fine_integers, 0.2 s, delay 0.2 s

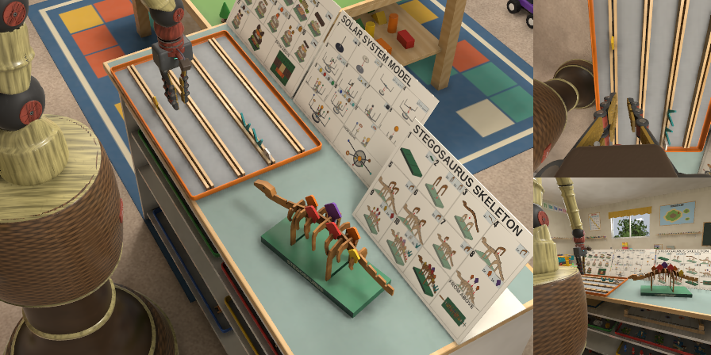R 352 306 131, 1 -1 -100, 90 44 0, 20. Camera 462 -1217 1466, 5 67 -74, 100 -9 -1
35172,30603,13126,16555,26564,-101,1999

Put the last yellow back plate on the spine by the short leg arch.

29681,39049,10950,17046,26410,-11,2000
